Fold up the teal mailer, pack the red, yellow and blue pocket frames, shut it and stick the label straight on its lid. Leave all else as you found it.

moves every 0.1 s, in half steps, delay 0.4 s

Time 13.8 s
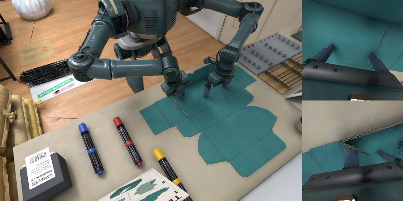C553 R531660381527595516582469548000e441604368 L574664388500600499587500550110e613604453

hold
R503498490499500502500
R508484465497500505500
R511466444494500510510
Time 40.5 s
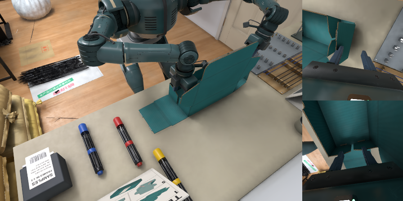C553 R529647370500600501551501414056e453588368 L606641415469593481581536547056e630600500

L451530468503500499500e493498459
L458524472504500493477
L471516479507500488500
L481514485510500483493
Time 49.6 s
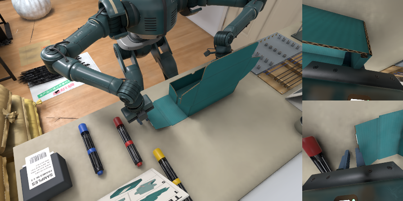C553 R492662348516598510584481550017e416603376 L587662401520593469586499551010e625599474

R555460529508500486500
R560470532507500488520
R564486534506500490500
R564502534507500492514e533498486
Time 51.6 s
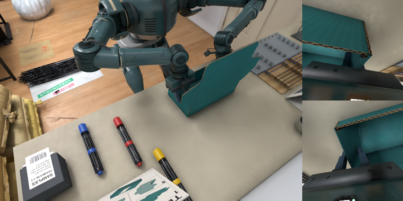C553 R532655371516598485586494551031e449593368 L587662401520593469586499551010e625599474

R490536490497500505496
R492536493
R492538493
R492538493501500503496
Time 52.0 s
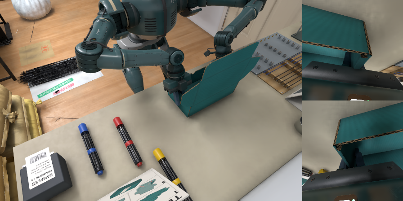C553 R531661369519593468586501551016e450595367 L587662401520593469586499551010e625599474

R492540493499500502504
hold
R493542492
R493542492496498503504
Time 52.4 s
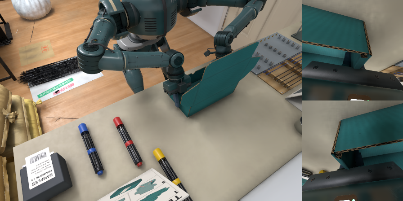C553 R530663369517593467586502551014e450596367 L587662401520593469586499551010e625599474

R493544492
hold
hold
R493544492496498503490
hold
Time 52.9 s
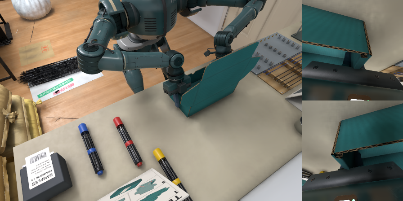C553 R530663369517593468586502551011e450596367 L587662401520593469586499551010e625599474

R495544493495498504497
hold
hold
R495544493
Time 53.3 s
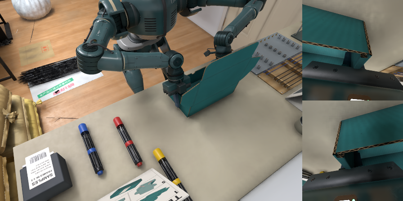C553 R530663369518593468586501551009e449596367 L587662401520593469586499551010e625599474

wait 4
R498522495497500501500 L505512498498502499500
R500502496499500497511 L502498497496502503511
R502494497499500497500 L502492497
R502486497498500499511e496486500 L502482497497500498514
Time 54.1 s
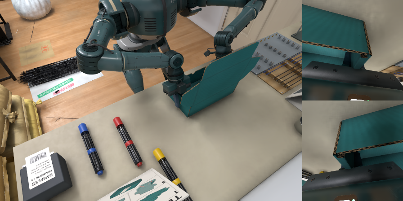C553 R530663369518593468586501551009e449596367 L587662401520593469586499551010e625599474

R501458498e496470503 L503456499
R500428500498500499505 L501428498498500499505
R500414500 L500416500
R497414498 L502416501
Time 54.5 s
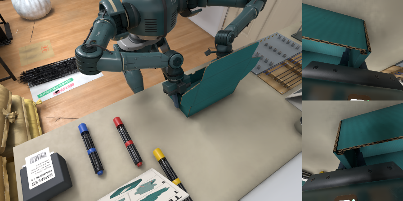C553 R530662368519593469586500551024e448596367 L587661401518593468586501551024e625599475

R489426491502500501500 L508426507503500502500
R476442482505500503500 L515440518509500505509
R451466461509500505500 L529456537519500511500
R428486445512500507503 L544468557526500515507
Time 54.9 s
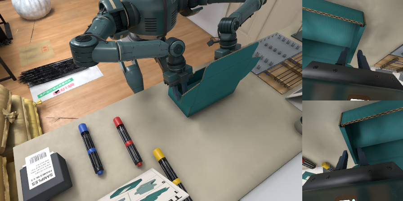C553 R530647368519593468586500551030e447588368 L587645401519592467586501551030e625593476

R417498439514502508500 L549478564530500517500
R415502438514502508500e438510516 L548480562530500517505
R415502436516500509500 L543486554526500515500
R416502437514500508504 L531490543519500511500
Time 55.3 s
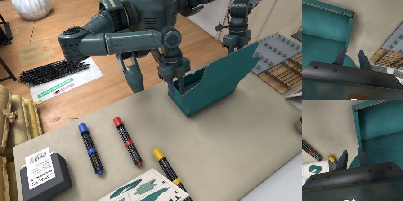C553 R522635362516595473586500551031e440584370 L592633407513596477586501551043e625587481

R416502437514502508500 L518494524511500504500
R417502439513502510500 L506498506504500500500
R415502438513500510500 L500502500
R417508439514500508503
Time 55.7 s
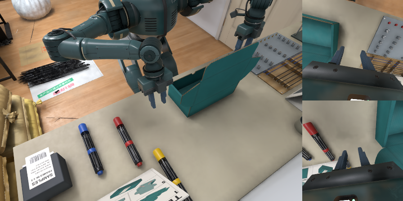C553 R504635348510598484586499550037e426587373 L601628420501600496586501551050e627588490

R428526445512502507500
R440548455509502508500e498512499
R465560473e498512499
R489560491
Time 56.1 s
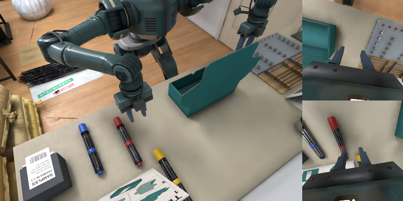C553 R485635334504600494587499550040e419590376 L603628422500600499586500550050e628588491

R498538499
hold
R502500501500500500500
hold
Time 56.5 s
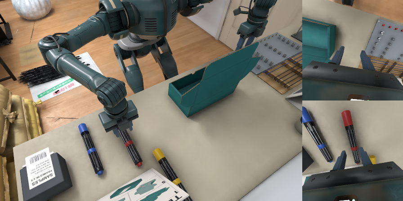C553 R475646326500600501587499549040e418593376 L603628422500600499586500550050e628588491

hold
hold
R500500500
R499500502
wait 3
R500524500
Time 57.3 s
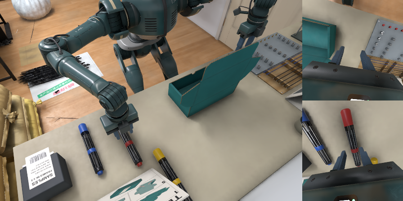C553 R475649326500600500587500549040e418595376 L603628422500600499586500551050e628588491

R502546501
R502554501 L500500500
R502550501
R502546501
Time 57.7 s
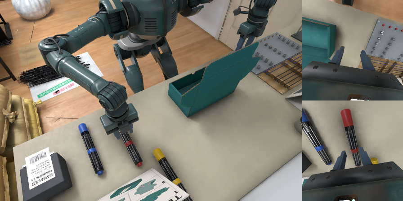C553 R475649326500600500587500549040e418595376 L603628422500600499586500551050e628588491

R500540500
R500524500
hold
hold
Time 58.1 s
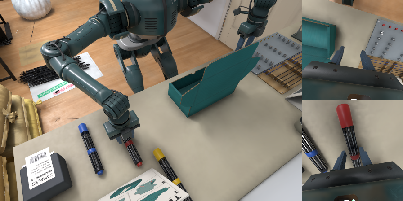C553 R475661326500600501587500549040e418598375 L603628422500600499586500551050e628588491

R500498500500500500481
hold
hold
hold
R500496500
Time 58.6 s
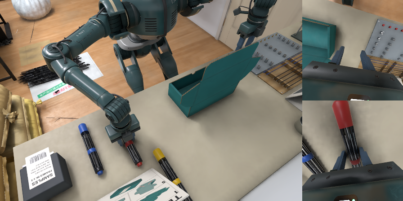C553 R475665326500600501587499549040e418600375 L603628422500600499586500551050e628588491

R500468500
R500436500
R502412501
R504404505500502500500e503464502
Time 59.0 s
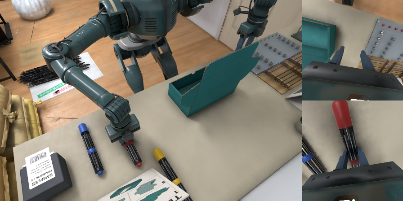C553 R475665326500600501587499549029e418600375 L603628422500600499586500551050e628588491

R514404520500510500500
R526420540501518498500
R538448556499526497500
R545476567499532497500
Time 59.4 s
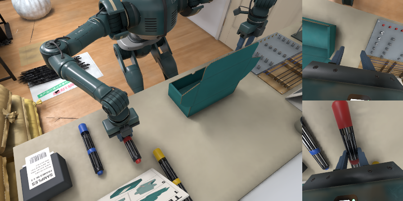C553 R475653326500600500587499549029e417597375 L603628422500600499586500551050e628588491

R549492571500536496500
R549498571500536496500
R549500571500536496500e507486499
R549500571500536496500
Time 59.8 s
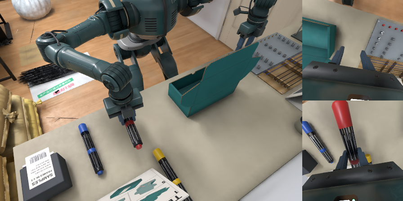C553 R480636334501600500593499537029e417590376 L603628422500600499586500551050e628588491

R549500571499536497500
R550500570502536497500
R556500564502536497500
R560500557499536497500
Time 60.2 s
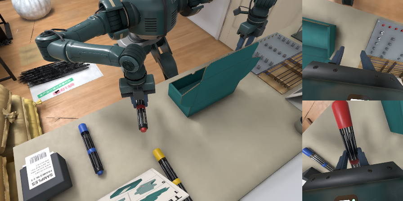C553 R491635350504600498599497511029e418589377 L603628422500600499586500551050e628588491

R567498549499534497500e556476486
R573498541500536496500e567474487
R578498533498536495500e573478488
R580498529498536495500e580480492
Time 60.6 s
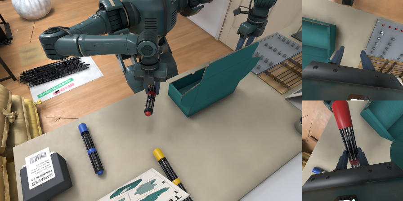C553 R502635366505600497598494483029e424586374 L603628422500600499586500551050e628588491

R581498527499536497500e583480496
R583500528499536497500e587482501
R583500528498536495500e584484506
R581500527498536495500
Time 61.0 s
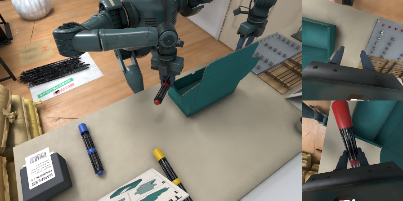C553 R517635375506600494590492458029e439581371 L603628422500600499586500551050e628588491

R581498527498534495500
R579502526499534497500
R570518523499530497500
R556534518499524497500
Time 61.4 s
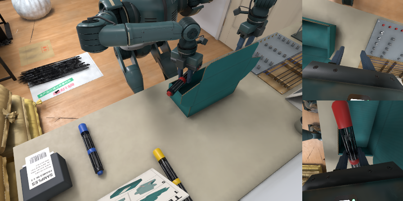C553 R535635382507599492575490435029e458577372 L603628422500600499586500551050e628588491

R532546504499512497500
R514554492
R507556488
R506556490
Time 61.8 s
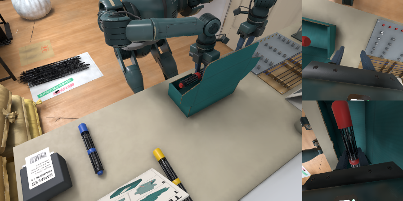C553 R553637388506599489556488418029e476576376 L603628422500600499586500551050e628588491

R506566490e511526497
R504572489
R503554490
R502530497
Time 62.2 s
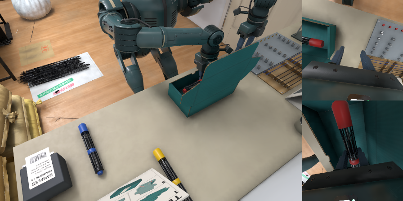C553 R558648387507599489551487415029e481582376 L603628422500600499586500550050e628588491

R500512500
hold
hold
hold
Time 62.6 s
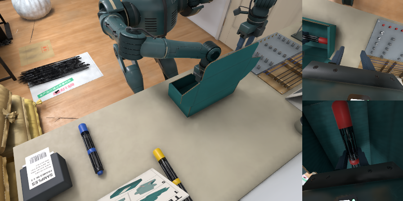C553 R559662385507599489551487415029e484588375 L603628422500600499586500551050e628588491

R500500500500502500510 L518500513
R500494500500502500508 L539500524
R498460503 L551500528
R495424509 L552500529e502504540
R496416507 L546500528
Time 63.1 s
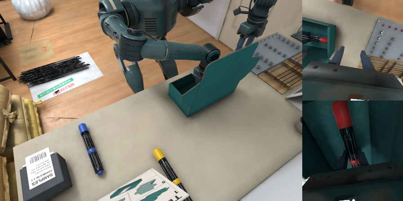C553 R559664385507599489551487415029e484589375 L603628422500600499586500551050e628588491

R496424503500498500500 L537500523
R482424495500492500500 L523500513
R462424490502484501500
R438450483501476503500
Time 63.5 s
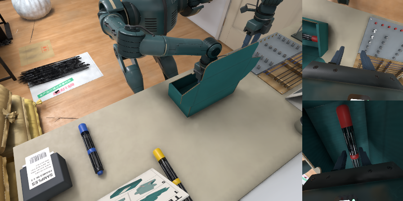C553 R558655386507599489550487415037e483585375 L613628428500600499586500550050e629590500

R419478477500470504500
R411492475502466505500
R411498475503464504500e408506487
R411502475503464504500
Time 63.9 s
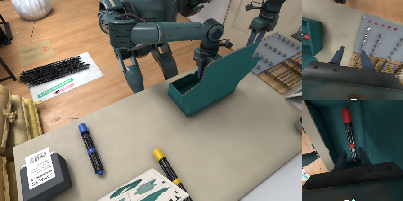C553 R554638385507599489556487418037e476577375 L618628431500600499586501550050e629591504

R411502475503466504500
R412500473500466504500
R413500471500466504500
R422500467502466505500
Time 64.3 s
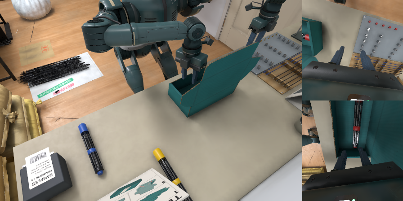C553 R535635379507599492575489435037e457577371 L618628431500600499586500550050e629591503

R434502458502464505500
R452500443501464503500e460512510
R470500430501466503500
R486500419500466504500
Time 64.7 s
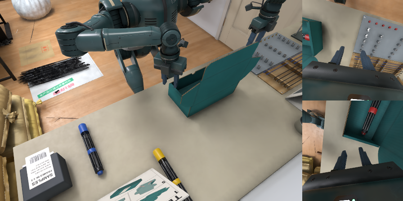C553 R516635373507600494590491457037e436582372 L618628431500600499586500550050e629591503

R496500410500464504500
R500500410500464504500
R502500407500464504500
R502500407500464504500
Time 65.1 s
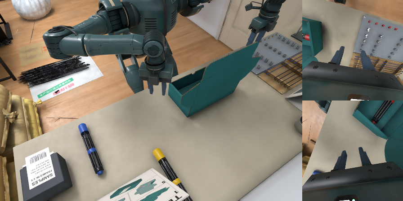C553 R505635361506600497598494482037e427585373 L618628431500600499586500550050e629591503

R502500407501464503503
R502502407499464502500
R501508409498466503500
R503526417498470503500
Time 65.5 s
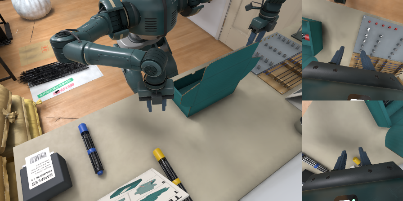C553 R504635341503600499600497509037e433587371 L618628431500600499586500551050e629591503

R503548433498474503500
R502560460499484502500
R501558487
R501534498
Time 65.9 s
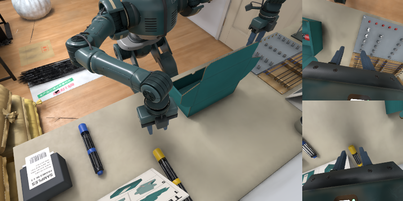C553 R505636321501600501594498535040e446589368 L618628431500600499586500551050e629591503

hold
R502500501
hold
R501504498
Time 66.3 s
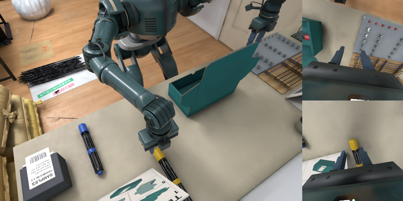C553 R505647311500600501589499546040e455595367 L618628431500600499586500550050e629591503

R508520491500496500500
R515538486500492500500
R511550488
R505554496
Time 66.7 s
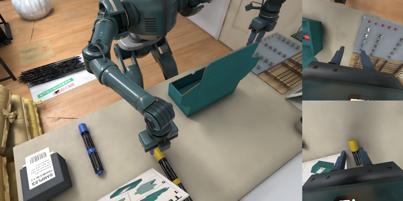C553 R505649312500600501589499546040e455595367 L618628431500600499586500551050e629591503

R501552498
R500542500
R500522500
hold
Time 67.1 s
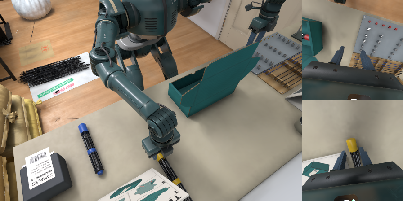C553 R507656309500600501587499549040e460599367 L618628431500600499586500551050e629591503

hold
R500500500500500500481
hold
hold
